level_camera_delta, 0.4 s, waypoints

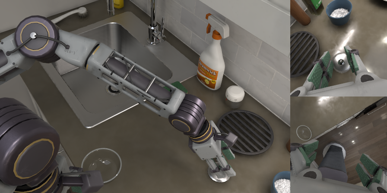R -144 510 198, 0 100 0, -19 0 -98, 112. L 222 780 469, 53 84 -10, -16 -2 -99, 44. Camera 1737, 0 73 69, 100 0 0

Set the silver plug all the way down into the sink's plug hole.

R500500500500500500500 L500507500
